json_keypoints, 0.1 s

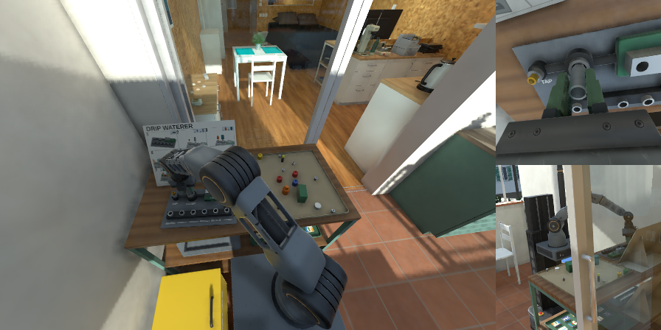R 478 369 84, 11 0 -99, -6 -100 0, 21. Base. Head -7 47. Camera 19 157 693, 68 -8 -73, -12 -99 0
{"arm": {"points": [464.9, 369.2, 203.5, 479.1, 389.3, 84.3, 476.8, 348.3, 84.1]}, "base": [0.0, 0.0, 0.000], "head": [-0.123, 0.819]}

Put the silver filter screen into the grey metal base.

{"arm": {"points": [464.8, 368.4, 197.4, 478.4, 377.9, 78.1, 477.2, 357.9, 78.1]}, "base": [-0.1, 0.0, 0.000]}
